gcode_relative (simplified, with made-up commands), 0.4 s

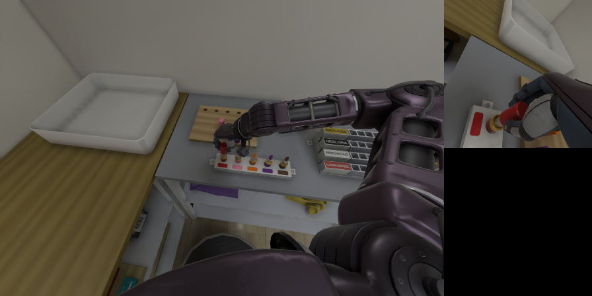R 420 -102 90, 1 2 -100, 74 68 2, 16, tips 12 24 105, 20 53 106, 6 54 106, -9 36 47, -18 35 42. Head -14 54. Camera 121 -20 525, 56 -14 -81, -25 -97 0

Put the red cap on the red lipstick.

G91 G1 X-0.8 Y-0.3 Z-10.1 A0.0 B0.0 C0.0 S1.5
